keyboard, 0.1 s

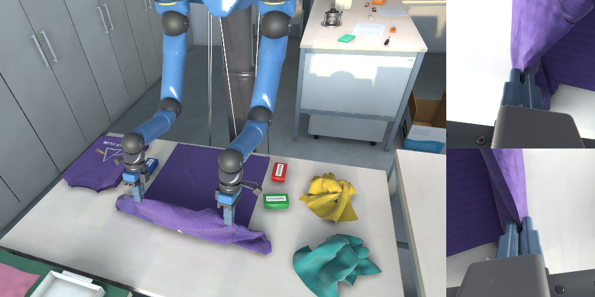R -383 808 737, -9 96 -28, -32 -29 -90, 6. L -46 804 610, -10 96 -27, 37 28 89, 4. Base. Camera 1713, -5 63 78, 100 8 0

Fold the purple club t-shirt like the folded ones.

R> a4 r1 s10 k2 L> a3 r2 s12 k2 q1 j1 x2
